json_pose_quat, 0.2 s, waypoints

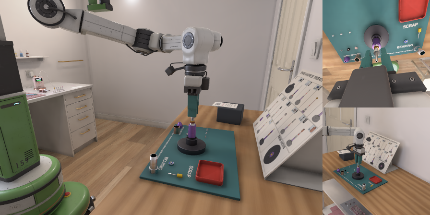R 876 7 144, 0 0 -100, 0 -100 0, 25. Base. Camera 965 -584 340, -31 90 -29, 95 32 0
{"arm": {"position": [0.876, 0.007, 0.144], "rotation": [0.001, -1.000, -0.001, 0.000], "gripper": 0.025}, "base": [0.000, 0.000, 0.000]}

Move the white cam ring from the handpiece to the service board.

{"arm": {"position": [0.876, 0.007, 0.138], "rotation": [0.001, -1.000, -0.001, -0.001]}}
